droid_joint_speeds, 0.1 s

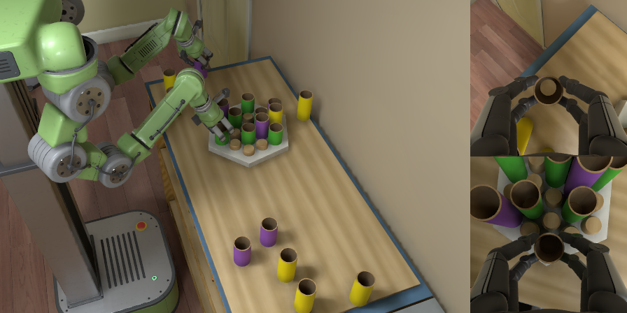R joints -26 -33 63 86 138 115 -122, 459 -33 82, 38 11 -92, 32 -95 2, 29, tips 18 -22 145, 18 23 145, -18 22 145, -18 -21 146. L joints 4 -27 57 92 119 125 -101, 484 298 117, 35 32 -88, 68 -73 0, 30, tips 18 22 146, 18 -23 146, -18 -23 146, -18 21 146. Torso joints 672. Base. Camera 146 -1099 1165, 22 64 -74, 95 -32 0

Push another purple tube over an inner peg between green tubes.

[0.00, 0.00, 0.02, 0.00, -0.01, 0.02, -0.01, 0.89, 0.005, -0.033, 0.013, 0.000, 0.049, 0.013, 0.000, 0.045, 0.013, 0.000, -0.058, 0.021, -0.02, 0.00, 0.12, -0.04, -0.07, 0.13, -0.13, 0.88, 0.000, 0.000, 0.000, 0.000, 0.000, 0.000, 0.000, 0.000, 0.000, 0.000, 0.000, 0.000, 0.000, 0.000, 0.000, 0.00]
